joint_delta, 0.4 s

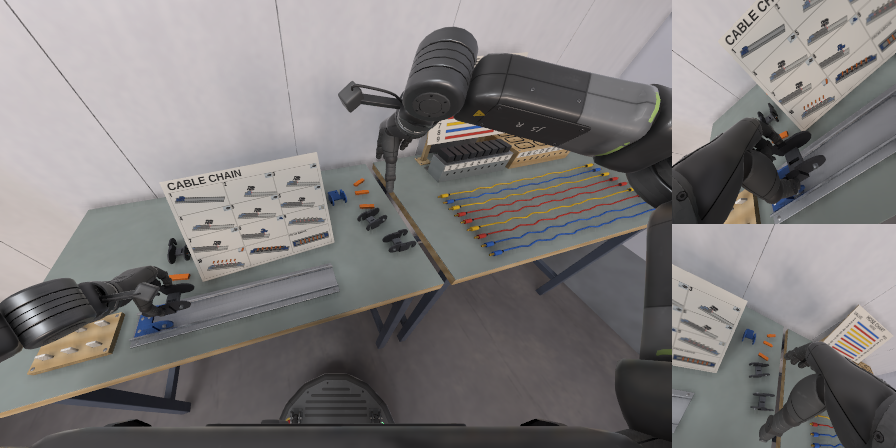R joints 106 37 -86 109 -109 88 -108, 476 -104 346, 0 0 -100, 100 0 0, 96, tips 15 -12 123, 21 106 124, 4 106 125, -13 107 122, -28 104 102. L joints 88 104 -114 137 36 -51 66, 294 402 113, 0 -2 -100, -97 -23 1, 33, tips 15 -16 125, 15 -82 126, 6 -45 63, -10 -42 56, -22 -41 51. Torso joints 393. Base. Head 0 48. Camera 69 2 624, 67 0 -74, 0 -100 0

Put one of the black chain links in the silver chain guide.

R500501500501500500500500 L488497467478445519548485t503467491i504533492m500500500r500500500l501501500 E500500
